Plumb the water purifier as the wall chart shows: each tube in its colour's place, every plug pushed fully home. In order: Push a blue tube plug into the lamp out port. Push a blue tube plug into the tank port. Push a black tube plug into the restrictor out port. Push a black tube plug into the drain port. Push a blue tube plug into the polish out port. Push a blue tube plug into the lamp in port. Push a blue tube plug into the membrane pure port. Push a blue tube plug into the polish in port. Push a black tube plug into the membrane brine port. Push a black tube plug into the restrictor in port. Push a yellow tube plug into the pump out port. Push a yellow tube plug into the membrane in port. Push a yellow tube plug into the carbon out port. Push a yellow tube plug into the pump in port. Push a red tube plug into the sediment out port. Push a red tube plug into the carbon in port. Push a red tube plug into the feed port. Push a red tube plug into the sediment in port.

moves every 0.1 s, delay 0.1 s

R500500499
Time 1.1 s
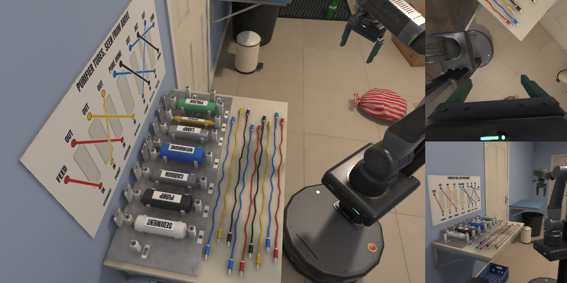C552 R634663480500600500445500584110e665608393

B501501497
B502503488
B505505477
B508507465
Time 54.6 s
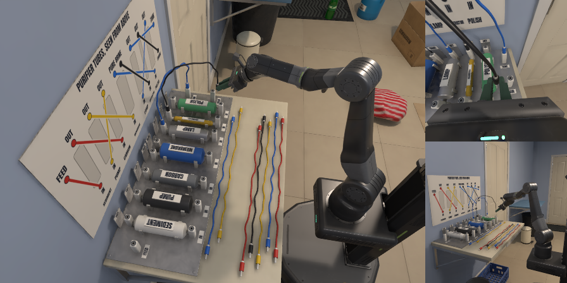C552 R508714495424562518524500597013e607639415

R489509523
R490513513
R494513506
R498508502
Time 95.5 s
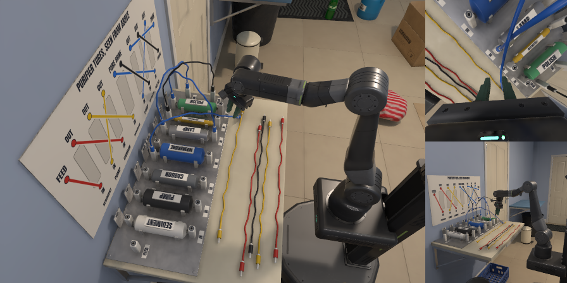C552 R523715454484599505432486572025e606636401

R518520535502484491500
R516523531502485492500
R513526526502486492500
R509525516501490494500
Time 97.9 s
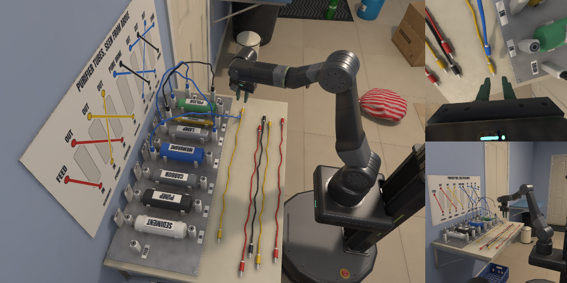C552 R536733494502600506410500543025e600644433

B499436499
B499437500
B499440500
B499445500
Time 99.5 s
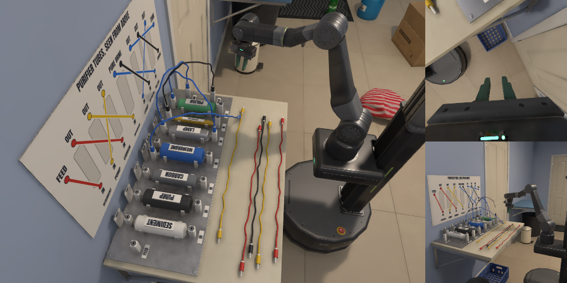C552 R536731546490599497421494561025e607645488

R475494495494515510500
R474494496494515509500
R474494495494514509500
R474494495494514510500
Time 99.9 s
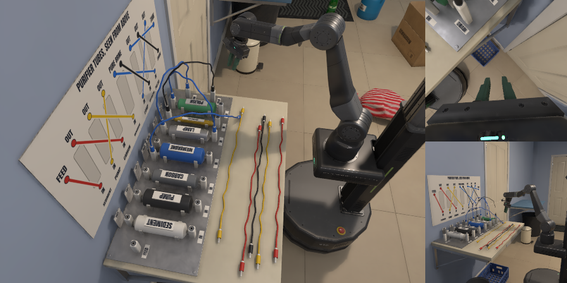C552 R524729544475597492438491578025e605647489

R475494496494514510500
R475494496494514509500
R474494496494515509500
R474495496494515510500
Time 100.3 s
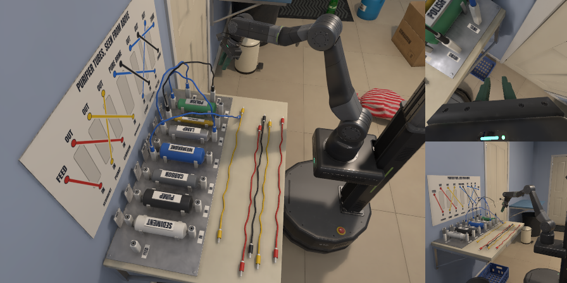C552 R512727543460591491458491590025e603648489

R475496497494514510500
R475496497494514509500
R476497497494514509500
R480499497495512509500
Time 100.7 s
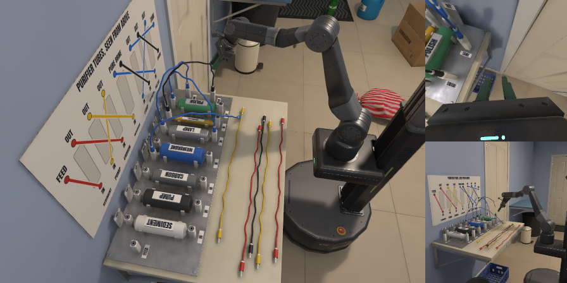C552 R501726542446584493480496598025e601649489

R489500498497507505500
R496500499
hold
R501499499500500501500
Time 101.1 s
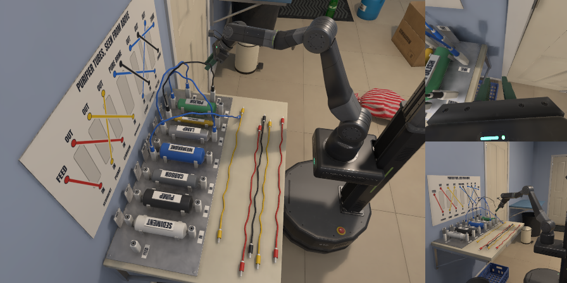C552 R495726541439579495492500600025e600650488

hold
hold
hold
R515498494502495497500
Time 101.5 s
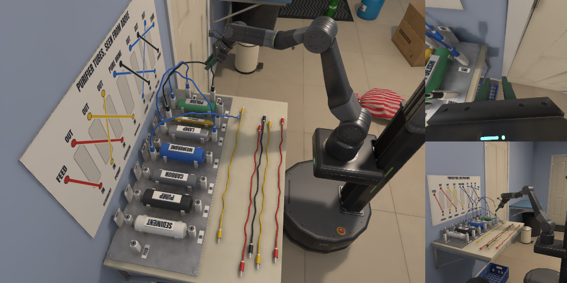C552 R495726541438579495492500600025e600650488

R530497489505490493500
R540495485506488491500
R542497482506486490500
R543497479507485490500
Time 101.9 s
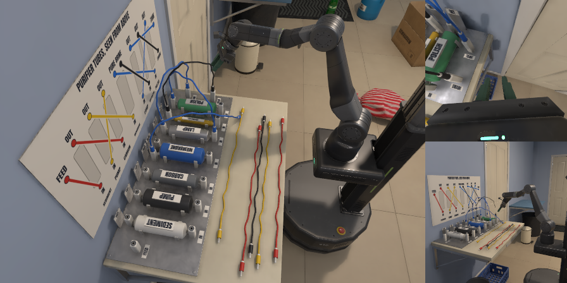C552 R505725537446584493480495598025e606645485

R542496476507485490500
R539496473507485490500
R536497469507485489500
R531497464507485489500
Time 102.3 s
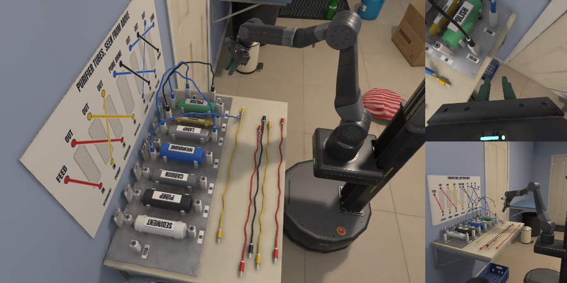C552 R523724527460591492458490590025e616639478

R525497461507485490500
R517498458506485490500
R510498456506485489500
R503499456507485489500
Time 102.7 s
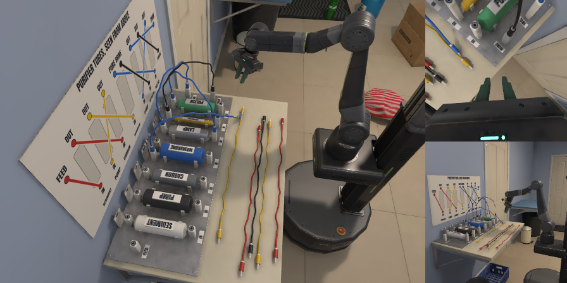C552 R534723511477597494437489577025e623635469

R500501456507485490500
R498505457506485490500
R498508458506486490500
R498513461506486491500
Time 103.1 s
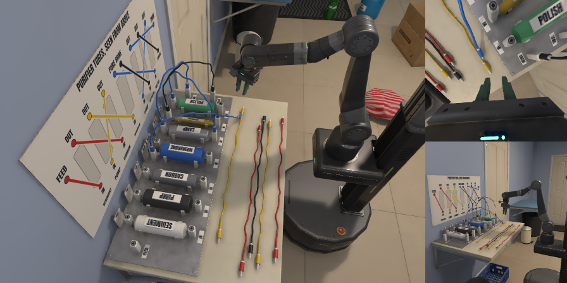C552 R534724491493600501420494559025e621635463

R499517466505487492500
R499518475503492495500
R499516484501497498500
R500510492
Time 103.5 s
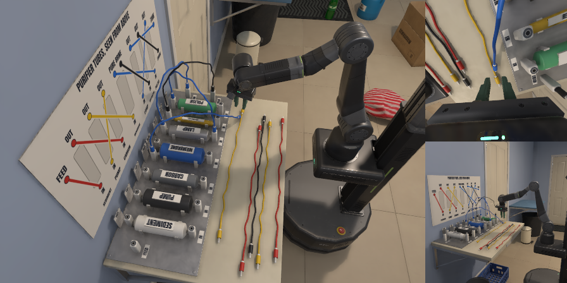C552 R533731477504600509410500544025e615637457

R500504497
R501500500500500500500
R501499500
hold
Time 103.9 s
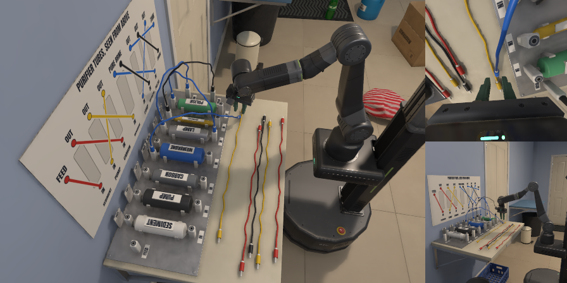C552 R532733475505599509410500543025e613638456

hold
R501500500
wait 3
R501499501
R502499502
hold
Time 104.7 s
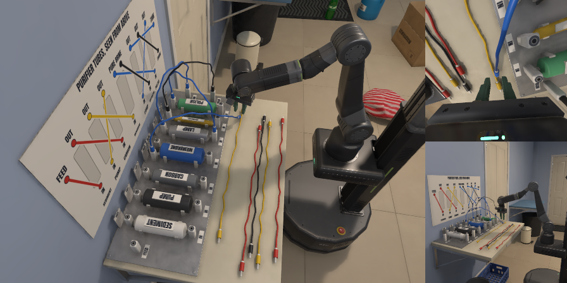C552 R532733475505599509410500543025e613638456

hold
hold
R501510501
R501519502
R501520502
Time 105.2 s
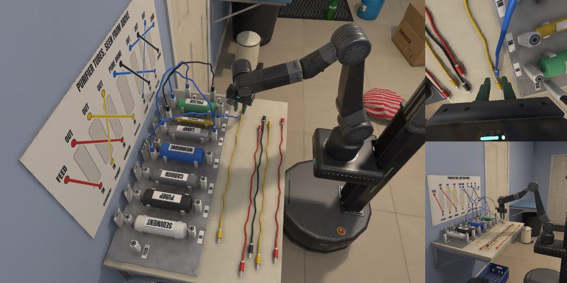C552 R533735475505599509410500543025e613638456

R502516502
R502512502
R501509501
hold
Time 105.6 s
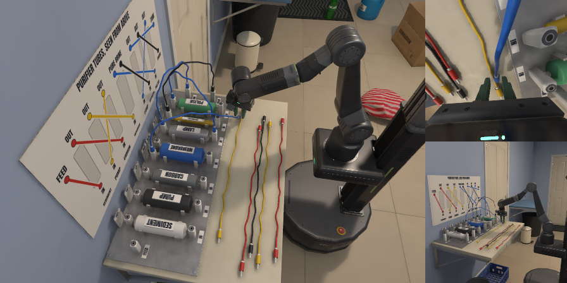C552 R533743476505599509410500543025e610640457

hold
R501499500500501500475
hold
hold
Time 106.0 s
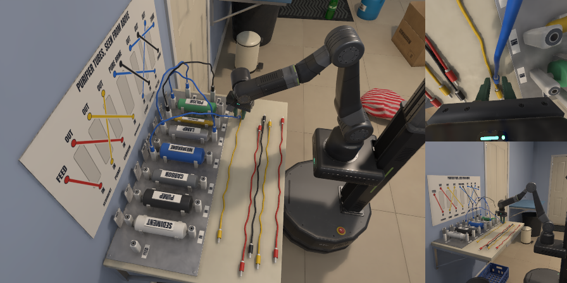C552 R533744476505599509410500544025e609640457

hold
hold
hold
R501497500500500501500
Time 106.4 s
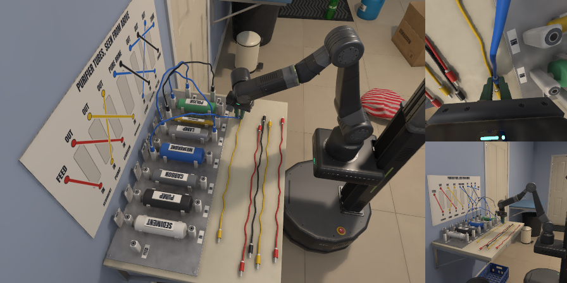C552 R533744476505599509410500544013e609640457

R501487500499501502500
R501475500497503503500
R500471499494507506500
R498471499492510509500
